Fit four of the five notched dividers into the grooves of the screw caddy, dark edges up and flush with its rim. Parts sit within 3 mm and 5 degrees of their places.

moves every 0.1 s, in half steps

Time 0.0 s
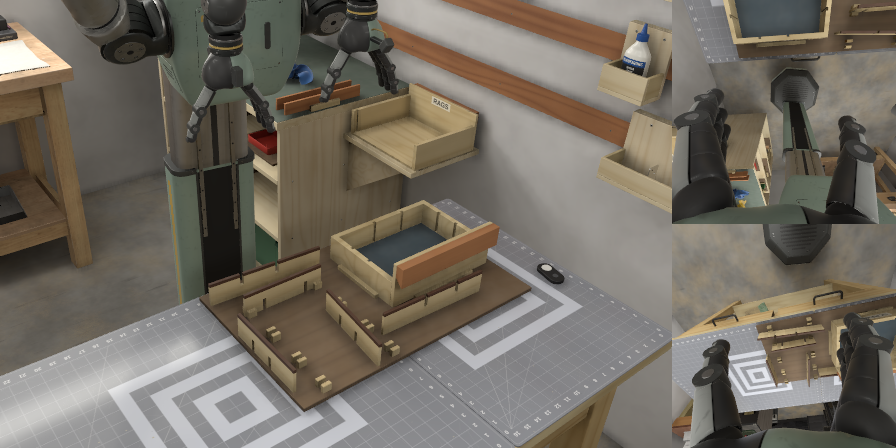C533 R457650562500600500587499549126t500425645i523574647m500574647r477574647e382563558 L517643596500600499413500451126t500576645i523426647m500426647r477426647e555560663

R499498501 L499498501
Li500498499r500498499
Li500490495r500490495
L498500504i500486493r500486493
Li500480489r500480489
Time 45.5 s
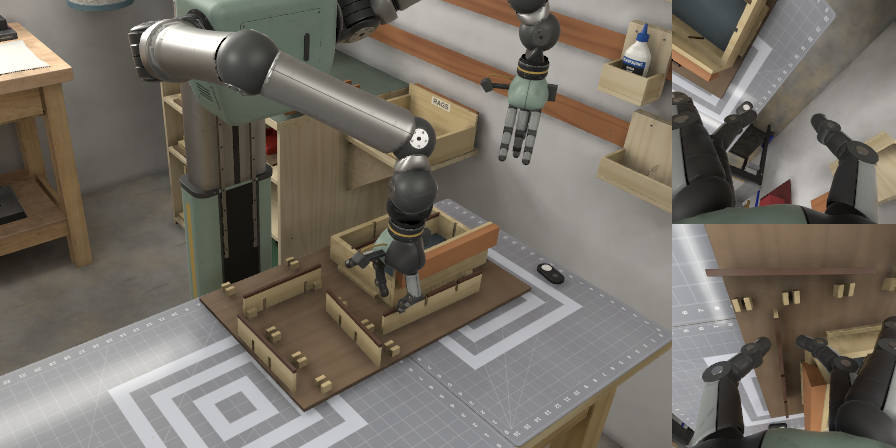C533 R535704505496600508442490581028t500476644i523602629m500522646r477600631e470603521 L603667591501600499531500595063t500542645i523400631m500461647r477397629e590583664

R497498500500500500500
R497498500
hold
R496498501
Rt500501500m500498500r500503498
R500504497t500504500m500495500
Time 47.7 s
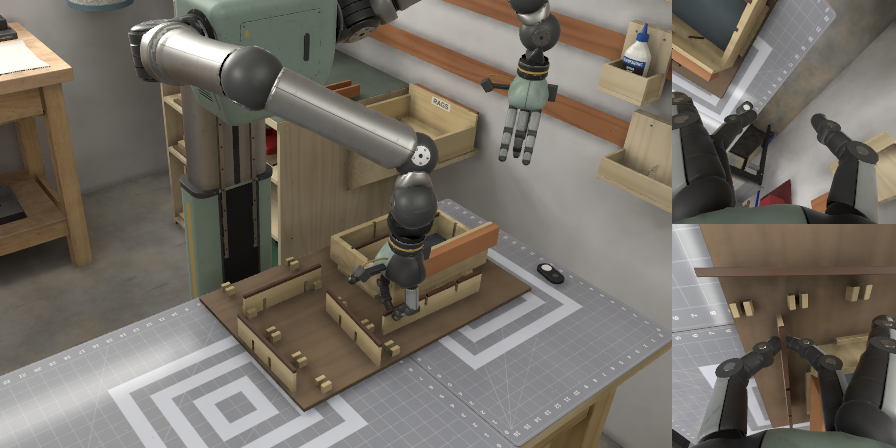C533 R536710505495600508442491581000t500489644i523595635m500506646r477595635e471610521 L603667591501600500531500595063t500542645i523400631m500461647r477397629e590583664

R496482501i500493505r500493505
R497460500
R497434500i500495503r500494504
R497418506
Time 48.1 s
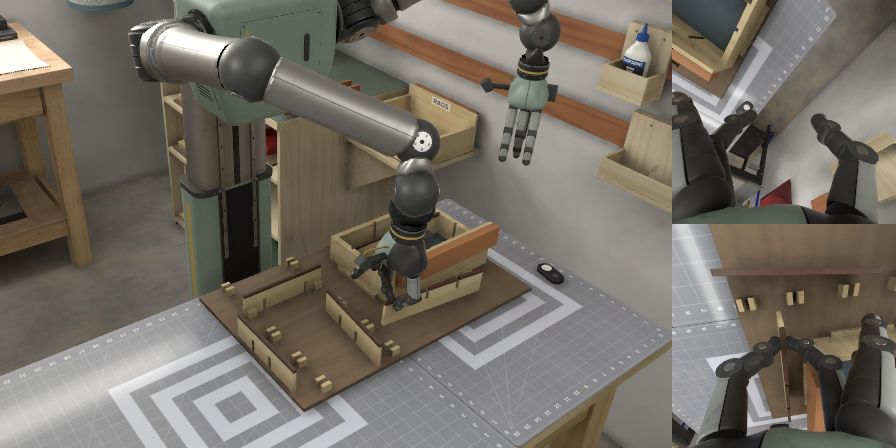C533 R536702504496600508442491581000t500489644i523588640m500506646r477588640e470605521 L603667591501600500531500595063t500542645i523400631m500461647r477397629e590583664

R494412511
R492414527501498499500i500497501m500467479r500499500
R490416548503498497500
R487432570502498496500i500497502e469448505
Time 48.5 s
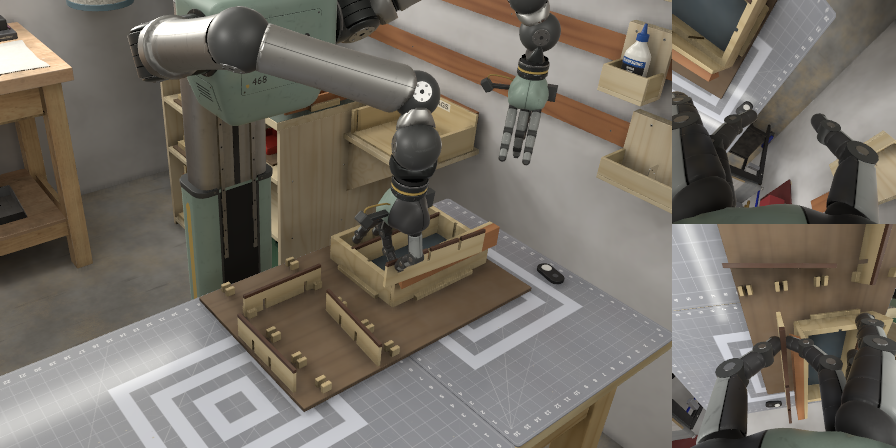C533 R535684510497600509441491580000t500489644i523584643m500506646r477584642e465593522 L603667591501600500531500595063t500542645i523400631m500461647r477397629e590583664

R480456587503498494500i500495502r500497501e469454502
R480478596504496496500i500496502r500496502e472474496
R482490597504496496500i500498501r500495502
R485500589504498496500i500498501r500496502
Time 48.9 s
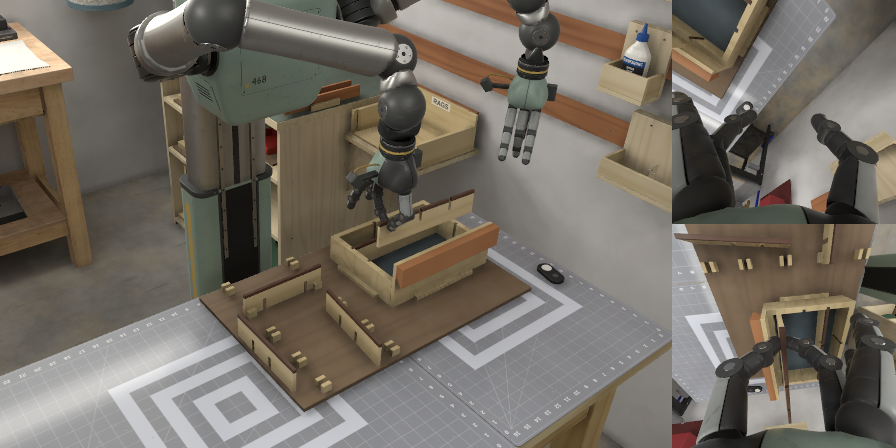C533 R532678530500599510439492579000t500489644i523580644m500506646r477581644e458586522 L603667591501600500531500595063t500542645i523400631m500461647r477397629e590583664

R486508573504498496500
R489524552
R492542529
R495554513
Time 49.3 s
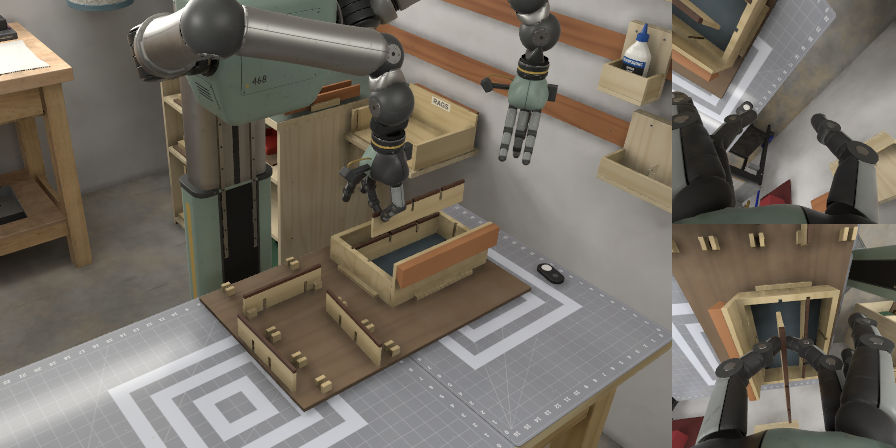C533 R530683542501599512438491578000t500489644i523578645m500506646r477579645e458590520 L603667591501600500531500595063t500542645i523400631m500461647r477397629e590583663

R496558504
R496544501501500499500
R496526501
R496510501
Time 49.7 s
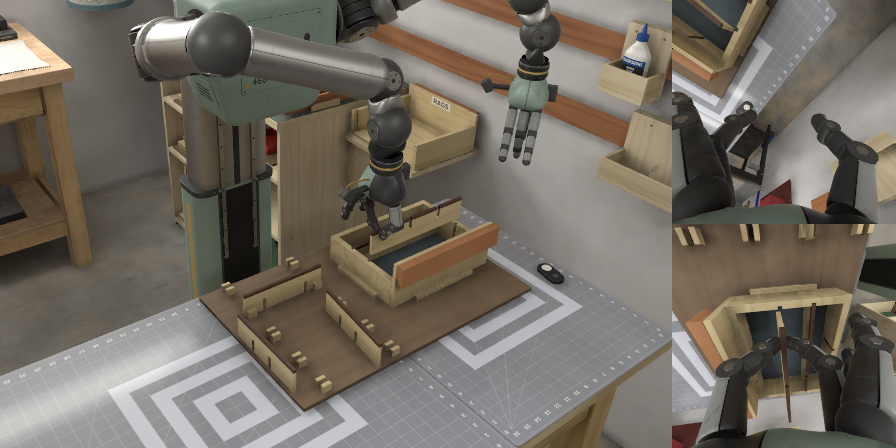C533 R530693543501599512438491578000t500489644i523578645m500506646r477578645e459596518 L603667591501600500531500595063t500542645i523400631m500461647r477397629e590583663

R496502501
hold
hold
hold
hold
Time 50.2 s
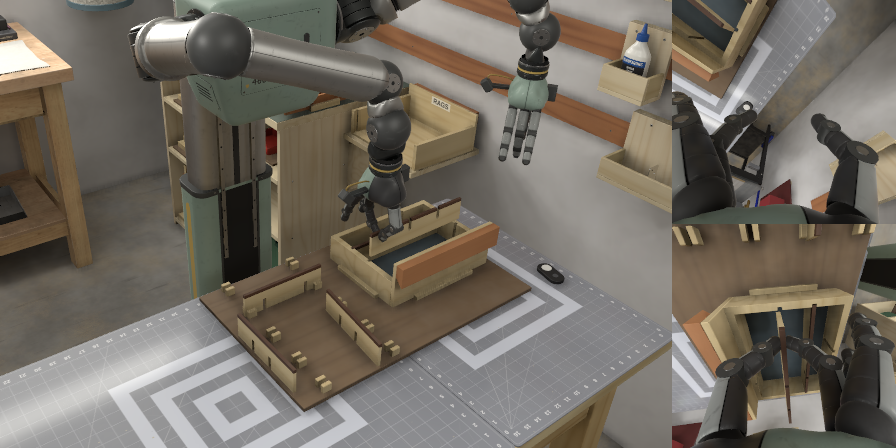C533 R530693543501599512438491578000t500489644i523578645m500506646r477578645e459596518 L603667591501600500531500595063t500542645i523400631m500461647r477397629e590583663

hold
R497498500
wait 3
R494500503
R494502505
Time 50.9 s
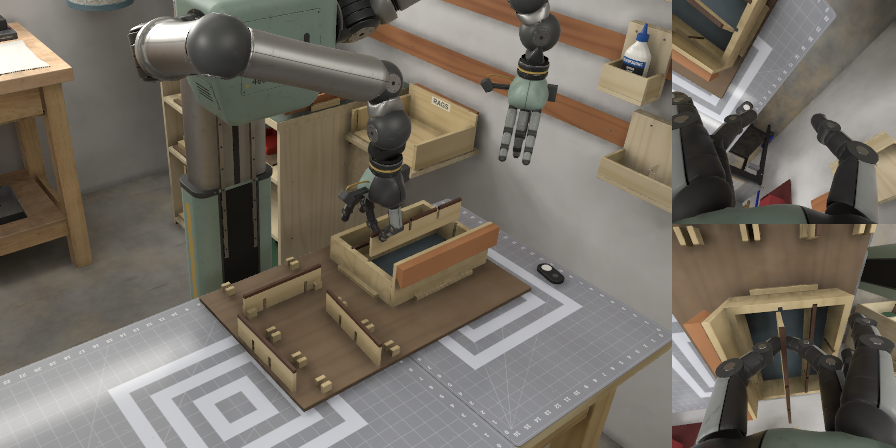C533 R530694543501599512438491578000t500489644i523578645m500506646r477578645e459596518 L603667591501600500531500595063t500542645i523400631m500461647r477397629e590583663

R494504505
R496508504
R496510501
R497508500
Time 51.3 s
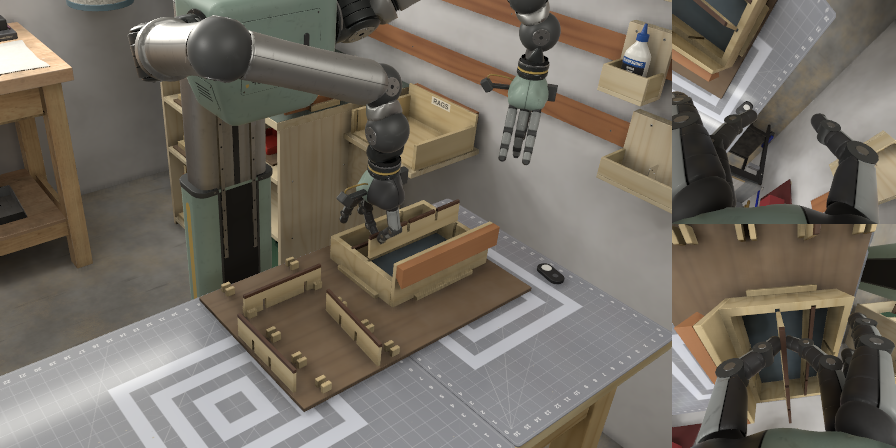C533 R529695543501599513438491578000t500489644i523578645m500506646r477578645e460597517 L603667591501600500531500595063t500542645i523400631m500461647r477397629e590583663

R497506500
R497506500
R496506501
R496506501
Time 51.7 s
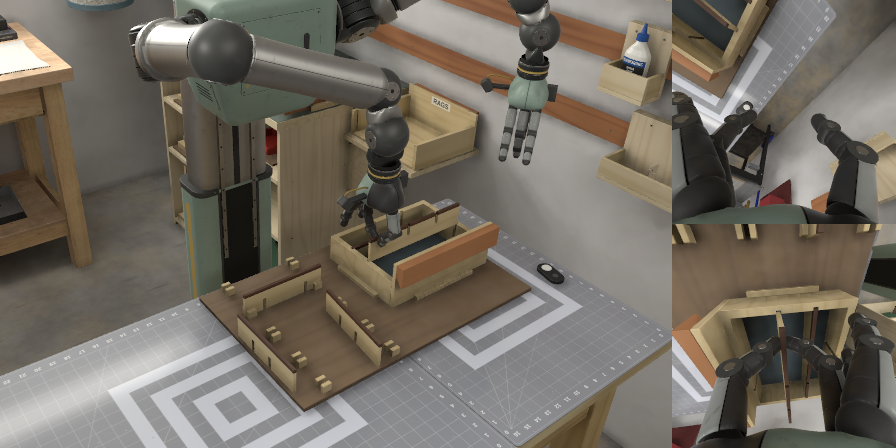C533 R529697543501599512438491578000t500489644i523578645m500506646r477578645e460598517 L603667591501600500531500595063t500542645i523400631m500461647r477397629e590583663

R496506501
R497504500
R497504500
hold
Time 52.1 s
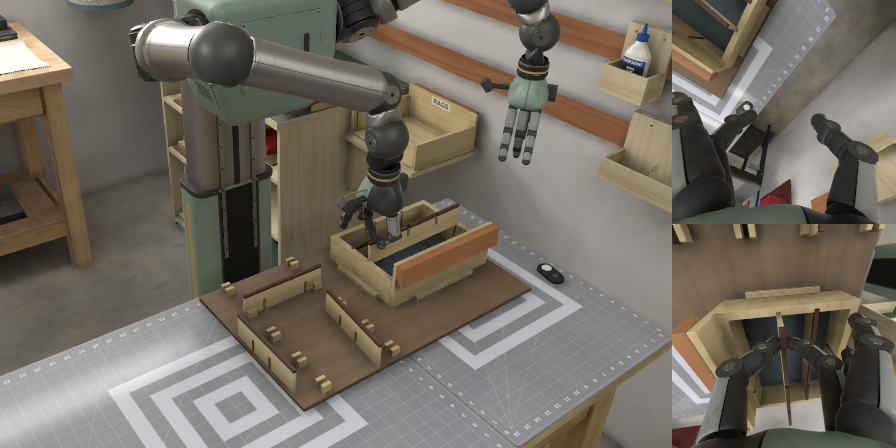C533 R529699543501599513438491578000t500489644i523578645m500506646r477578645e460599517 L603667591501600500531500595063t500542645i523400631m500461647r477397629e590583663

hold
hold
R496496501
R494496500e500494503
R494496497
